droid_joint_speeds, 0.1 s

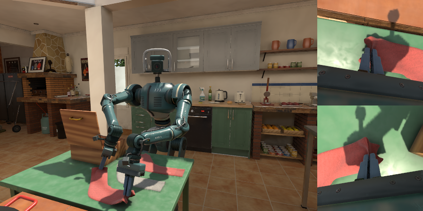R joints 88 -6 -123 56 -95 70 -65, 569 -16 51, 27 -28 -92, -73 -68 -1, 3. L joints 58 19 -42 49 37 -74 24, 672 261 51, 34 3 -94, 14 -99 2, 4. Torso joints 419. Base. Camera 1189 751 498, -83 -54 -13, -54 84 -1

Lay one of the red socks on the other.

[0.05, 0.01, 0.03, 0.04, 0.02, 0.04, 0.00, 0.96, 0.01, 0.03, 0.02, 0.07, 0.01, -0.07, 0.01, 0.94, -0.001, 0.000, 0.000, 0.00]
